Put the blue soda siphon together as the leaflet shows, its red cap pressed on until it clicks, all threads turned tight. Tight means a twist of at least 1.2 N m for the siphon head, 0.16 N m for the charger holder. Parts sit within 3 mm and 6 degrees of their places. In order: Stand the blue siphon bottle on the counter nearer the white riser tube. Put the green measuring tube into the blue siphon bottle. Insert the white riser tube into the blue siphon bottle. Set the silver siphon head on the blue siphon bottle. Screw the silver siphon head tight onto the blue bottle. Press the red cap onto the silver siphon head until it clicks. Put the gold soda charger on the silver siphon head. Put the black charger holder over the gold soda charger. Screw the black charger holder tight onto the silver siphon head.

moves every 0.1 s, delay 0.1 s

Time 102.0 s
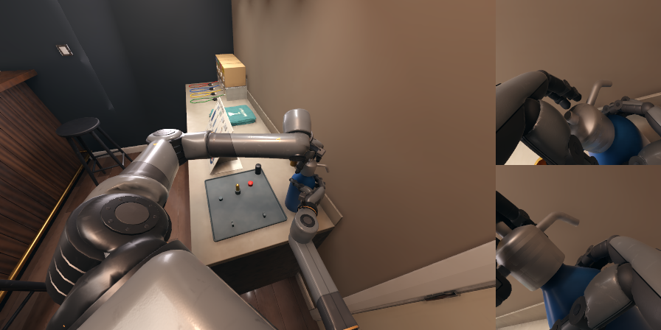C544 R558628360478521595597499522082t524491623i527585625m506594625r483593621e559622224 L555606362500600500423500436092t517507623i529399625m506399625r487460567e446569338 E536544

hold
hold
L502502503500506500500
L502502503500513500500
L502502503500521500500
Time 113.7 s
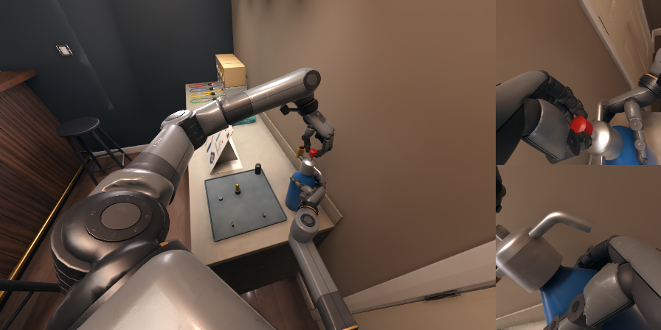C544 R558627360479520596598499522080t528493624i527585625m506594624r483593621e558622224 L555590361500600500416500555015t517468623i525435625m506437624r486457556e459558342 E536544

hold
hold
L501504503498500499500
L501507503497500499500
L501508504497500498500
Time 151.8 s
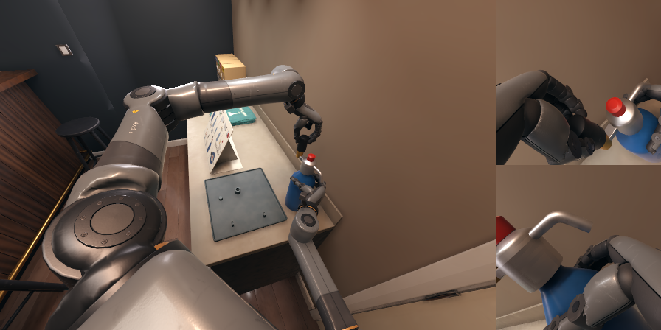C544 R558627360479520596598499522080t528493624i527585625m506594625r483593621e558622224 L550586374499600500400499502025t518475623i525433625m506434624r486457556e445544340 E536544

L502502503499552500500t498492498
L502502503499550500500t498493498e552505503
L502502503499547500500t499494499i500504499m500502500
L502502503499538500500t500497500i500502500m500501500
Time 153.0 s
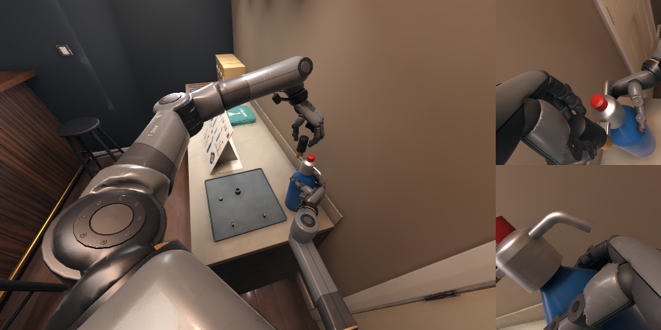C544 R558628360478520596598499522080t528493624i527585625m506594625r483593621e558622224 L550587374498600500409498542039t518481624i526426625m506427624r487458559e458548342 E536544

L502502503500451499500r500501505
L502502503500453500500r500500504
L502503503500454500500
L502502503500454499500r500500502
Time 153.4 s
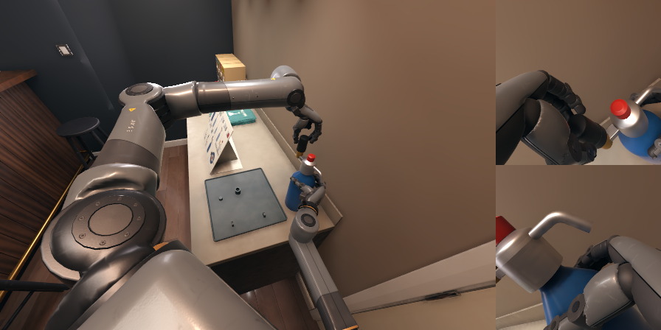C544 R558627360478520596598499522080t528493624i527585625m506594625r483593621e558622224 L550586374499600500407499462040t517482624i526425625m506425624r487460566e442541339 E536544

L502502504500451500500
L502502505500449500500
L502503504501448500500e527499505
L502502504501448501500t500495500i499506500m500504500
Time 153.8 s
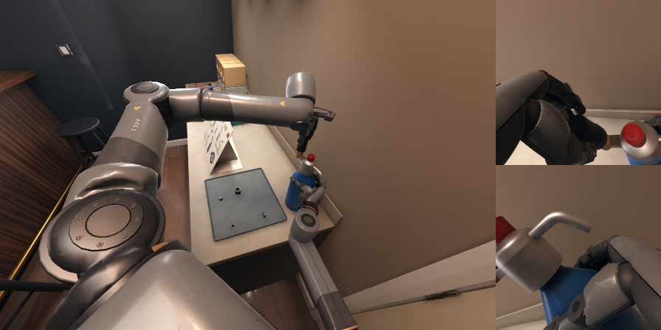C544 R558627360478520596598499522080t528493624i527585625m506594625r483593621e558622224 L550586374500600499450499414040t517482624i526425625m506425624r487460567e446541340 E536544

L502501504500451501500
L501502504500459501500t500495500i499506499m500504500
L501503504500468501500t500501500i500504499m500504500
L501502504500479501500t501498500m500501500
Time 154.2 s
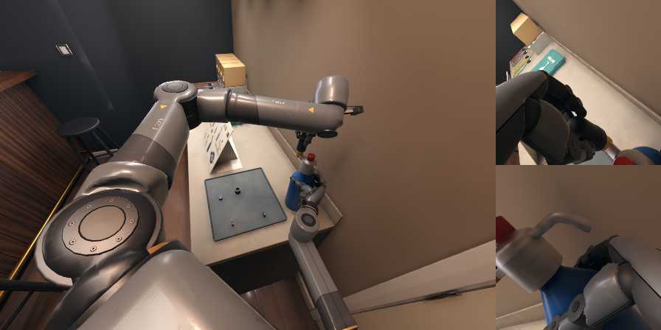C544 R558627360478520596598499522080t528493624i527585625m506594625r483593621e558622224 L549586375500600500515500401032t516479624i526431625m506429624r487460567e460541342 E536544

L501502504499490501500t502490498i500504499m500502499r500500498
Lt502482496i499507499m500505498r500500497
Lt502475494i499510498m500509497
Lt502477494i499509498r500500497
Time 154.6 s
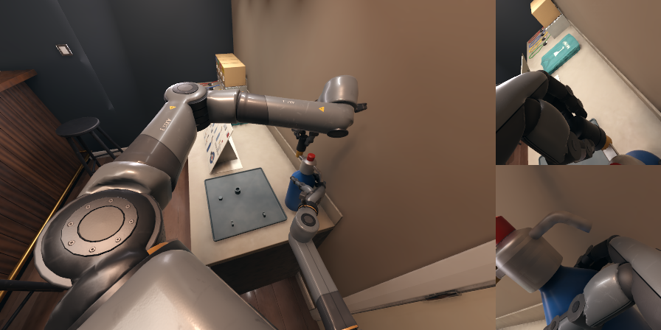C544 R558627360478520596598499522080t528493624i527585625m506594625r483593621e558622224 L550586374500600500528500404026t516476623i525434624m506433623r487460565e466542342 E536544

L500503504500503501500t502477494i499511497m500508498r500500497
L500503504500511500500t502479494i499510497m500507498e489495500
L500503505499522500500t502482496i499509498m500505499r500500497
L500503505499534500500t502484496i499507498m500504499
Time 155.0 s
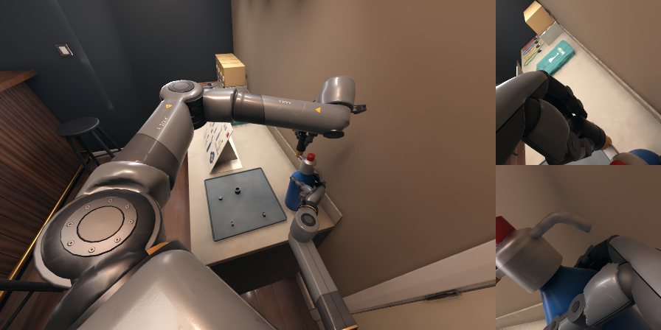C544 R558627360478520596597499522080t528493624i527585625m506594625r483593621e558622224 L550586374500600501517501401025t516476623i525435624m506434623r487460561e464541342 E536544

L501504504499543500500t502486497i500506499m500503499r500500497
L501504504499549500500t501489498i500505499m500502500r500499497e463499496
L501504504499552500500t501491498i500504499m500501500e464496494
L501504503499553500500t500492498i500503499m500500501
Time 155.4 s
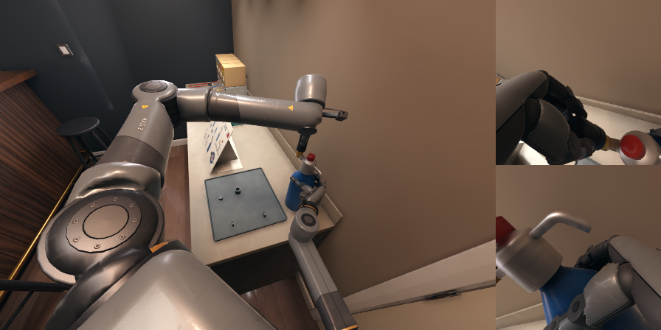C544 R558627360479520596598499522080t528493624i527585625m506594625r483593621e558622224 L550586374500600500453500412026t517476624i525434625m506434624r487459558e450541341 E536544

L501504503499552500500t500494499r500498499
L501504504499548500500r500499500
L501503504499546499500t500493499i500505499m500502499
L501503504499547499500t500492498
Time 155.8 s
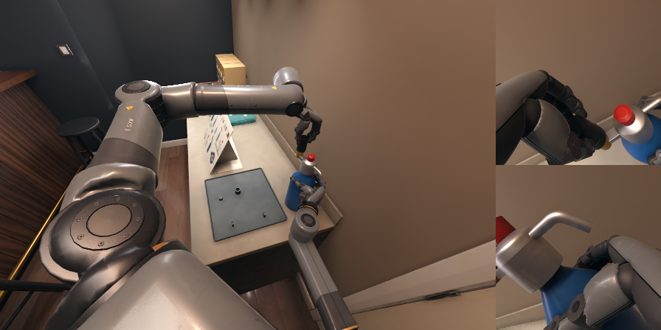C544 R558627360478520596598499522080t528493624i527585625m506594625r483593621e558622224 L550586374499600500405499468027t517476624i525434624m506433625r487458557e442541339 E536544

L501503504499548500500r500499500
L501503504499550500500
L501503504499551500500t500491498i500506498m500503498
L501503503499550500500t500488497i499508498m500504498e551506503
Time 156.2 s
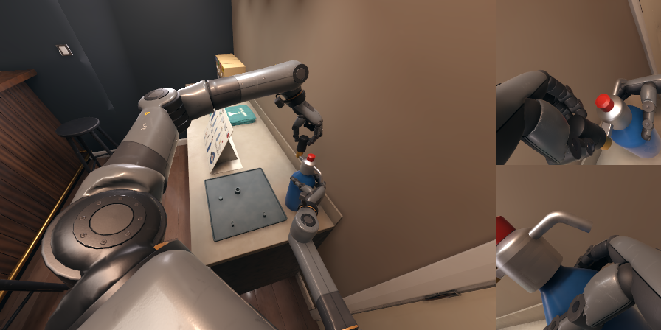C544 R558627360478520596598499522080t528493624i527585625m506594625r483593621e558622224 L549586374499600501408499539026t517476623i525433624m506433624r486457557e451545341 E536544

L501503503499547500500t500489498i499507499
L501502503499538500500t500496499i500503500m500501500
L502502503499527500500t500501500i500499500m500500501
L502503503499509500500t500501500i500498500m500499501
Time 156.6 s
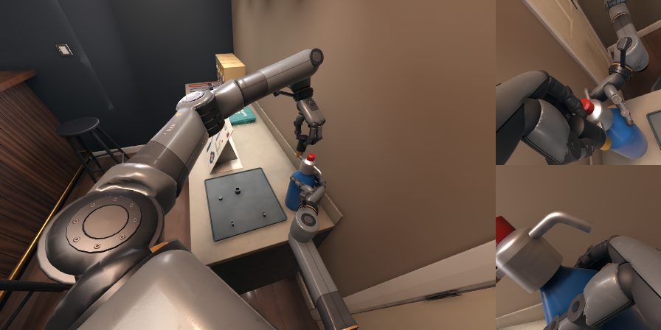C544 R558627360478520596598499522080t528493624i527585625m506594625r483593621e558622224 L549586373500600500447500585027t517476623i525433625m506432624r486457557e472547341 E536544

L502503503500490500500t500502500i500498500m500498500
L501502503500474500500t500502500i500497500m500497500e465498505
L501502504500462500500t500504500i500495500m500494500
L501502504500454500500t500504500i501494500r500502504
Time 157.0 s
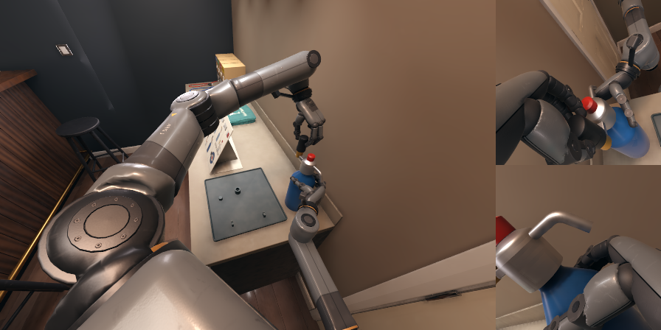C544 R558627360478520596598499522080t528493624i527585625m506594625r483593621e558622224 L549587374499600501430499571032t517479623i526431625m506430624r486457557e468547342 E536544

L502503503500450500500t500502500m500496500r500503507
L502502503500450499500t500501500e457485494
L502502503500452499500r500501505
L502502503500453499500r500500503
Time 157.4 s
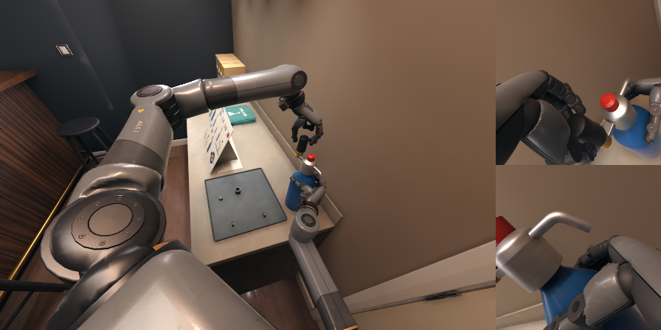C544 R558627360478520595597499522080t528493624i527585625m506594625r483593621e558622224 L549587374499600501400498505040t517482623i526425625m506425625r487460563e448543341 E536544

L503502503500454499500r500500503
L503502504500453499500
L502503504500451500500
L502502504500449500500
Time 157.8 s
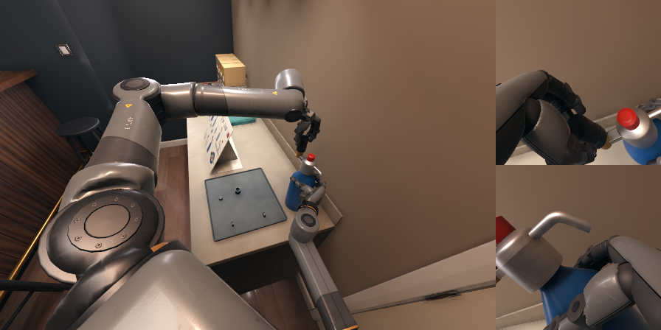C544 R558627360478520596597499522080t528493624i527585625m506594625r483593621e558622224 L550587374499600500421499439040t517482623i526425625m506425625r487460567e442539339 E536544

L502501505500448500500
L502502505500449501500t500496500i500505500m500504500e536500506
L501502504500452501500t500495500m500505500e539498504
L501502503501458501500i500505500m500505500e537501502
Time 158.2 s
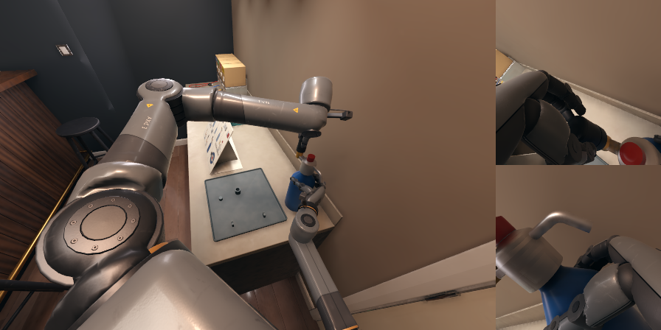C544 R558628360478520595597499522080t528493624i527585625m506594625r483593621e558622224 L550587374500600499486499401037t517480623i526427625m506427625r487460567e453541341 E536544

L501502503500468501500t500501500i500504500m500505500
L501503504500479501500t501496499i500502499m500501499r500500499
L501503504500490501500t501488498i500505499m500504499r500500497
L501502503499497501500t502479495i499508498m500506497
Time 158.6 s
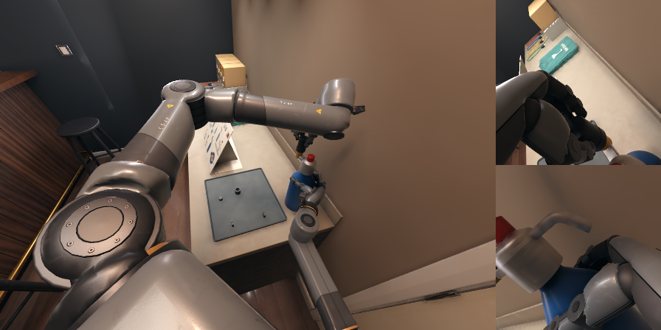C544 R558628360478520595597499522080t528493624i527585625m506594625r483593621e558622224 L549587374500600501527501404030t517479623i525432624m506432624r487460566e464541342 E536544

Lt502478494i499508498m500508497r500500497
Lt502477494i499511497m500509497r500500497
L500502505500503501500t503478494r500500497
L500501506499511501500r500500497
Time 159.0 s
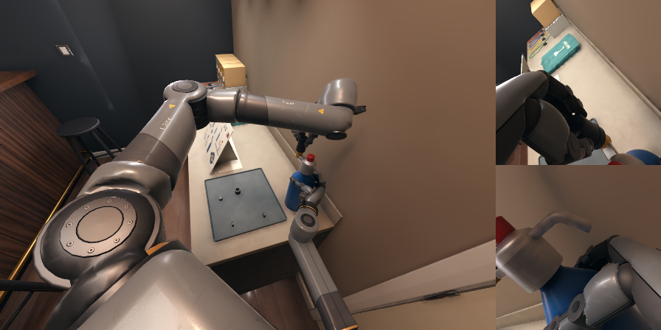C544 R558627360478520595597499522080t528493624i527585625m506594625r483593621e558622224 L550587374500600500528500404024t516475623i525434624m506434623r487460562e466541342 E536544

L501501506499522500500t503480495i499509498m500507498r500500497e480496500
L501502505499534500500t502483495i499507498m500505498e469495499
L501502505499543500500t501485497i500506499m500503499r500499497e464498498
L501502505499549500500t501488497i500504499m500502499e463500496
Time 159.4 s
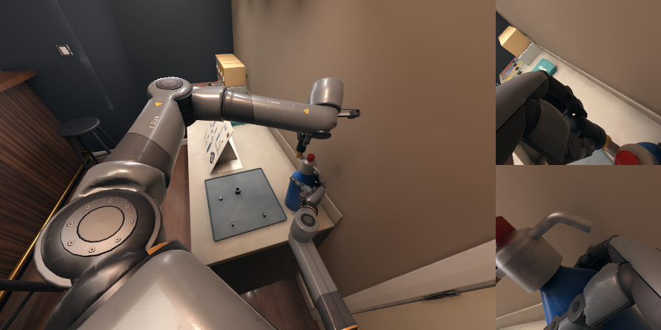C544 R558627360479520596598499522080t528493624i527585625m506594625r483593621e558622224 L550587374499600500489500401025t517476623i525434624m506435623r487460559e458540342 E536544

L501502504499552499500t500490498m500501500e465498494
L501502504499553499500t500491498i500503499r500499499
L501502504499551499500m500501500
L501502504499549499500r500499499
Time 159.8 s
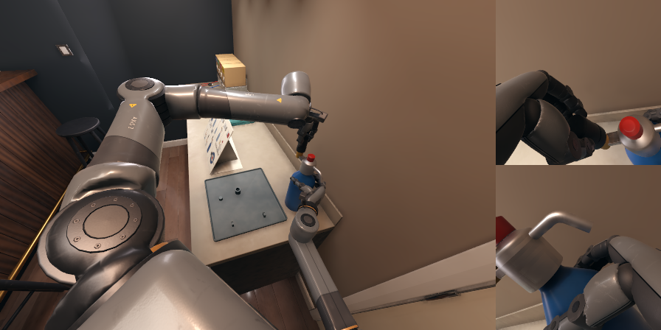C544 R558627360479520596598499522080t528493624i527585625m506594625r483593621e558622224 L550587374499600499417499444026t517476623i525433624m506434624r487458557e443539339 E536544

L501502504499547499500t500490498i500505499m500502499
L502502504499546499500t500488498i500506499m500503499r500499500
L502502504499546499500t500487497i499507498m500504498
L501502504499548499500t500486497i499508498m500505499
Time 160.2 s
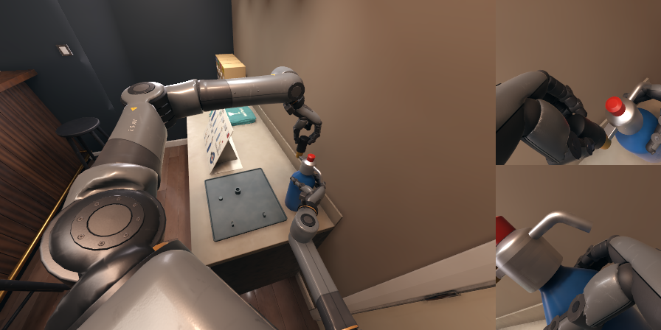C544 R558627360479520596598499522080t528493624i527585625m506594625r483593621e558622224 L550587374499600500400499501025t517475623i525433624m506434624r486457556e445542340 E536544

L501502504499550499500t499488497e543510506
L502502503499550500500e551506502
Re501500498 L502502503500548500500t499490498i499507499m500505499
L501502503499539499500t500496499i500503499m500502499
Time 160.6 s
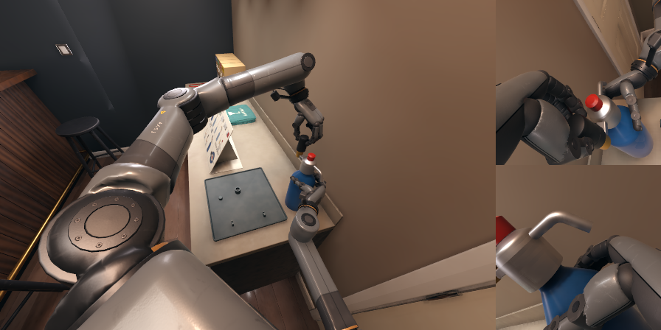C544 R558626360478520596598499522080t528493624i527585625m506594625r483593621e558622224 L549586374499600500427499568025t517475623i525433624m506434624r486457557e462545342 E536544

L501502503499528500500t501500500i500499500m500500499
L501502503500510500500t501501500m500499500
L502502503500492500500t500501500i500498500m500498500
L501502503500475500500t500502500i500498500m500497500
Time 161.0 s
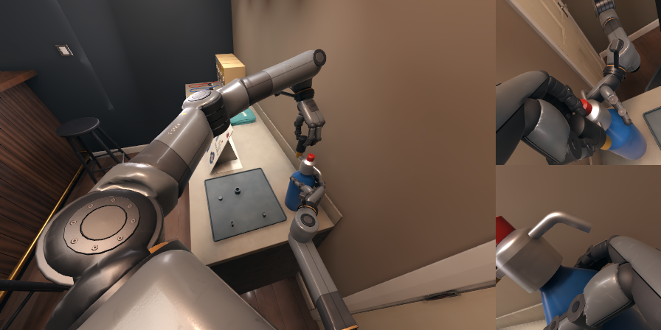C544 R557627360478520596597499522080t528493624i527585625m506594625r483593621e558622224 L549587374500600500449500586028t518477623i525432625m506433624r486457557e475546341 E536544

L501502504500463500500t500503500i500496500m500496500
L501502504500455500500t500505500i501495500m500494500r500502504e448494501
L502502503500450500500t500504500r500501505e449488497
L503502502499451500500i500497500r500501505
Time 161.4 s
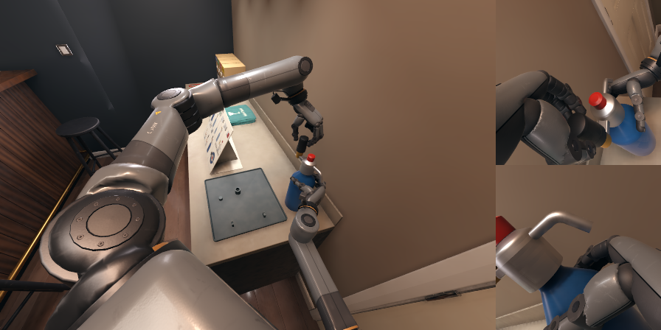C544 R558627360478520595597499522080t528493624i527585625m506594625r483593621e558622224 L549587374499600501410498543037t517480623i526427625m506427624r487458559e458546342 E536544

L502502503499453499500r500501506
L502502504500454499500
L502502503501455500500r500501504
L503502503501455500500
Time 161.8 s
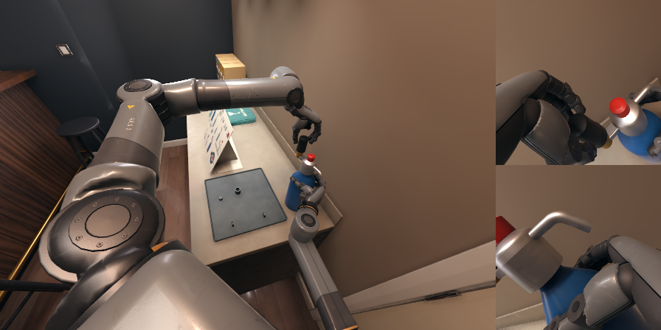C544 R558627360478520595597499522080t528493624i527585625m506594625r483593621e558622224 L549587374499600500404499473040t517482623i526425625m506426624r487460565e444540339 E536544

L503502504500453500500
L502502504500450500500e514497503
L501503504500449500500e525498505
L502502504501449501500t500497500i500503500m500502500e534500506
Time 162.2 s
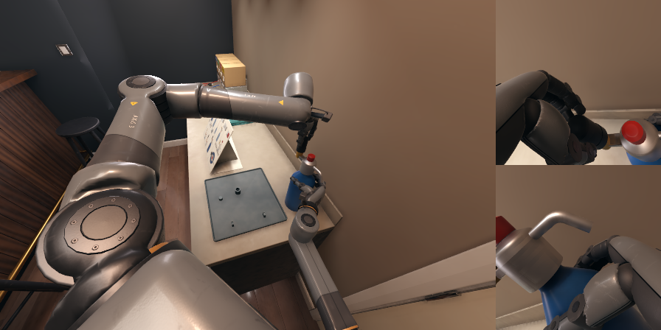C544 R558627360478520596598499522080t528493624i527585625m506594625r483593621e558622224 L550587374500600499446499416040t517482623i526425625m506426624r487460566e445538339 E536544

L502502504501451501500t500495500i500505500m500504500e538499504
L501502504500456501500
L501502504500466501500t500501500i500505500m500504500
L501502504500475501500t500501500i500504500m500504501
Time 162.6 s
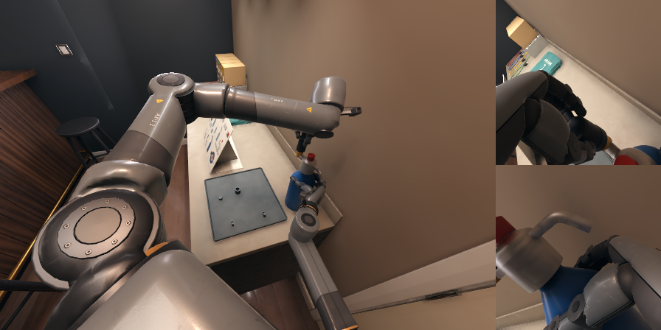C544 R558627360478520595597499522080t528493624i527585625m506594625r483593621e558622224 L549586375500600500512500401034t516480624i526430625m506429624r487460566e459538341 E536544

L501503503499487501500t501496499i500501500m500500501
L501503503499496501500t501487498i500503499m500502499r500500498
L501502503t502479496i500506498m500506497r500500497
Lt502476494i499509497m500508496
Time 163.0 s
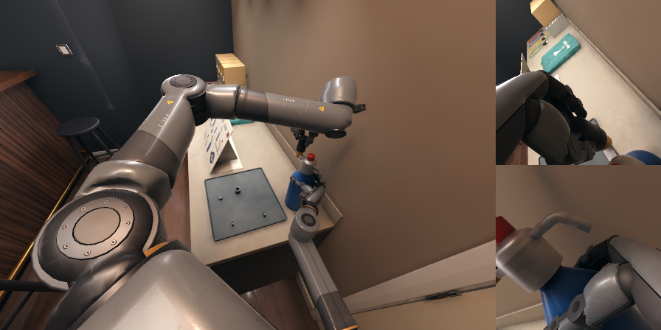C544 R558627360478520595597499522080t528493624i527585625m506594625r483593621e558622224 L549586375500600500528500404029t517478623i525433624m506432624r487460566e465538341 E536544

L501502505500501500500r500500497
L501502505500508500500t502477494i499510498m500508498r500500497
L501502505500518500500
L501502505499530500500r500500497
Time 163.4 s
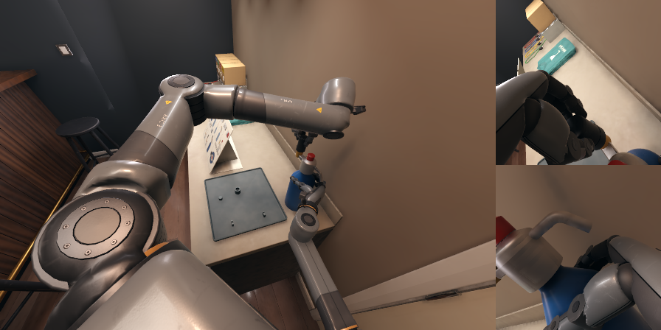C544 R558627360478520595597499522080t528493624i527585625m506594625r483593621e558622224 L550586374500600500520500402025t516476623i525434624m506434623r487460562e464538341 E536544

L501502504499540500500t502479495i499508498m500507498e464496498
L501503504499547500500t502483496i500506499m500504499r500499497e462495496
L502503504499552500500t502487497i500504499m500503499
L502503504499553500500t501490498i500503499m500502499r500499498
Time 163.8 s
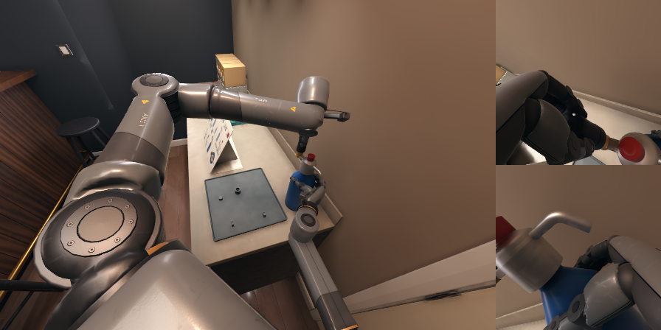C544 R558627360478520596598499522080t528493624i527585625m506594625r483593621e558622224 L550587374499600500459499409025t517476624i525434624m506434624r487459559e451538341 E536544

L501503504499552499500t501493498i500502499m500501499r500499498
L501503504499549499500t500494499i500501500m500501500r500499499
L502503504499547499500t500493498i500503499m500501500
L502502504499547499500t500489498i500506499m500503500
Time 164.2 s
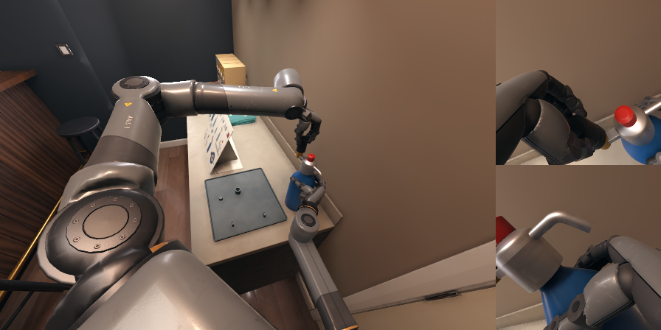C544 R558627360478520596598499522080t528493624i527585625m506594625r483593621e558622224 L550587374499600500407499462027t517476623i525433624m506433624r487458557e442538339 E536544

L502502503500546499500t500485496i499507498m500505498e518515506
L502502503500547500500t500484496i499508498
L502502503499550500500
L502502503499551500500t500486497
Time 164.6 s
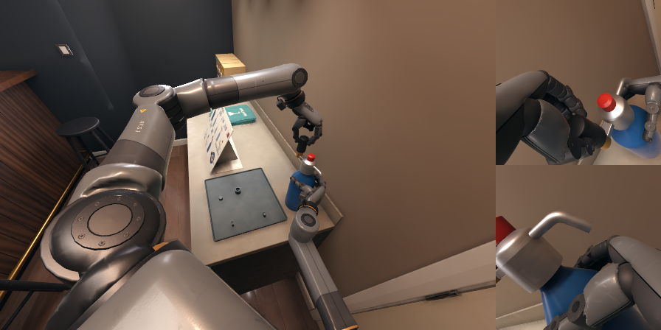C544 R558627360479520596598499522080t528493624i527585625m506594625r483593621e558622224 L550587374499600501405499531026t517475623i525433624m506433624r487458557e450543341 E536544

L502502503499549500500
L502502503499542500500t500492498i500504499m500503499
L502502503499532500500t500499500i500501500m500501500
L502502503499516500500t500501500i500499500m500499500
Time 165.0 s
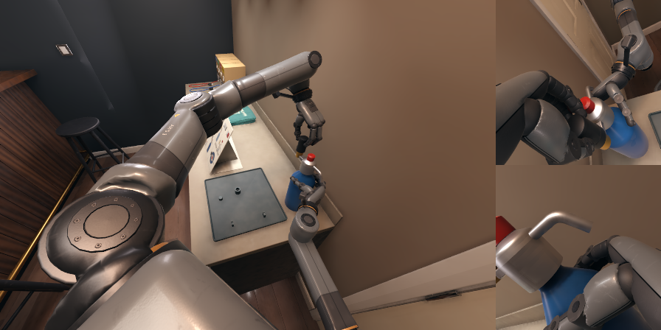C544 R558627360478520596598499522080t528493624i527585625m506594625r483593621e558622224 L549587374500600500448500585027t517476623i525433624m506433624r487458557e474547341 E536544

L502502503499497500500t500501500i500498500m500498500
L502502503500480500500t500502500i500498500m500497500e473498504
L501502503500466500500t500502500i500497500m500497500
L501502503500457500500t500504500i501494500m500495500r500501503
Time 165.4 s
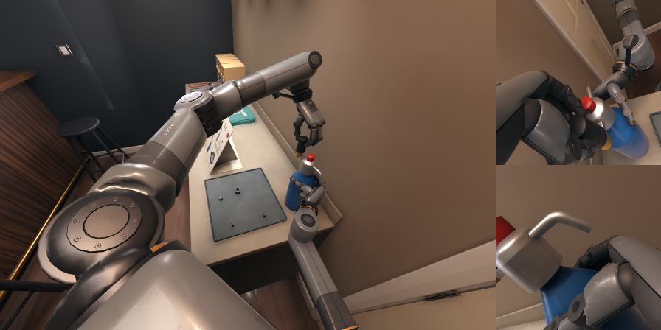C544 R558627360478520596598499522080t528493624i527585625m506594625r483593621e558622224 L550587374499600500434499575031t517478623i526431624m506431624r487458557e470547341 E536544

L502502503500452500500m500495501r500501505
L502502503500450500500r500501505e455487495
L502502503500451499500r500501506
L503502503500453499500r500501505
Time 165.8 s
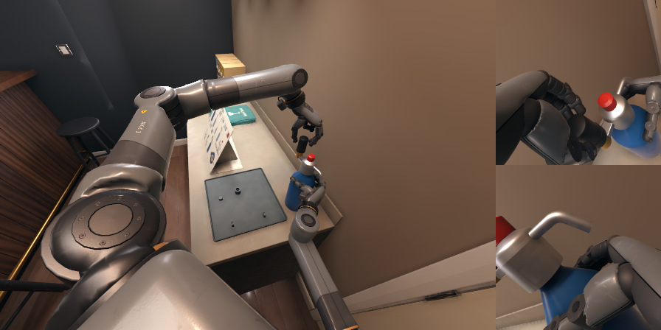C544 R558627360478520595597499522080t528493624i527585625m506594625r483593621e558622224 L550587374498600500401498512040t517482623i526426624m506426625r487459562e450544341 E536544

L503502504500454500500
L502502504500455500500r500500502
L502502503500452500500
L502502504501450500500
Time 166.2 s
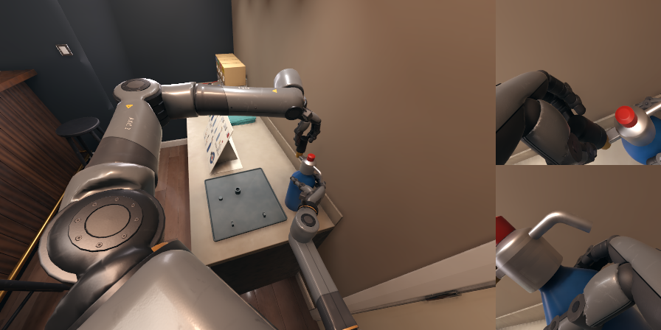C544 R558627360478520595597499522080t528493624i527585625m506594625r483593621e558622224 L550587374499600499417499445040t517482623i526425624m506425625r487460566e442540339 E536544

L502502505501448500500e524499505
L502502504501448500500t500498500i500502500m500502500e534500506
L502502504501450501500t500495500i500504500m500505500e538501505
L501502504500455501500i500504500m500505500e539502503
